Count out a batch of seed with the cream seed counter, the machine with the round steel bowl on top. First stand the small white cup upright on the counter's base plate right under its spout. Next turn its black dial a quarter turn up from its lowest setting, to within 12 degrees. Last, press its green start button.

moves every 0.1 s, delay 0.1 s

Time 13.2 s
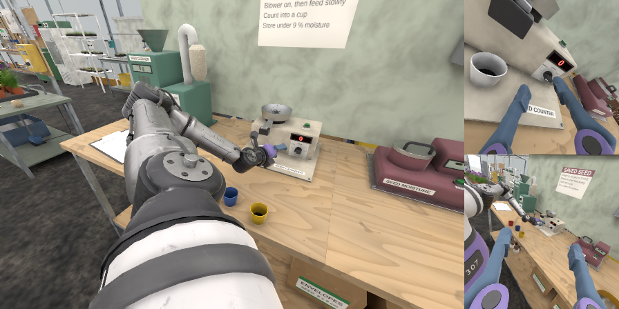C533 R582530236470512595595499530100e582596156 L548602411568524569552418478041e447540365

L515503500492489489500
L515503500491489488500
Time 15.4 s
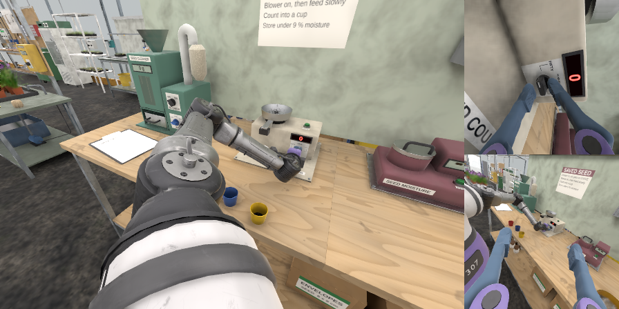C533 R582530236470512595595499530100e582596156 L570610421546524586511403521020e478552372

L501500501
L501499501501501501500
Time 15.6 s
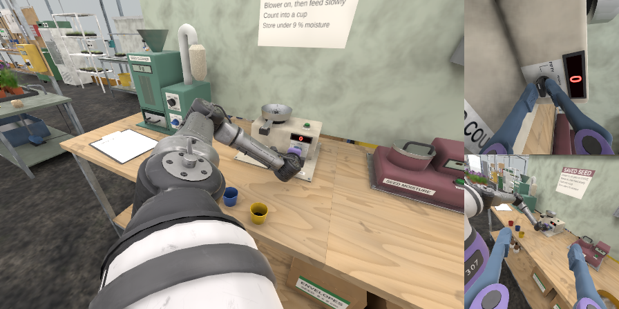C533 R582530236470512595595499530100e582596156 L570610421546524586512403521011e478552372

L501499501504502506500
L501499501507504514500
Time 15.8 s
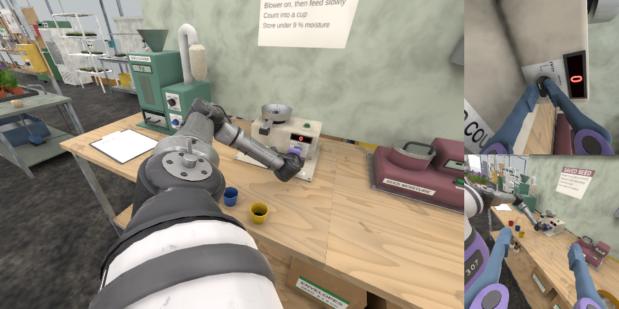C533 R582529236470512595595499530100e582596156 L570610421546524586512403521011e478552372

L501499501511507522500
L501500501514509527500
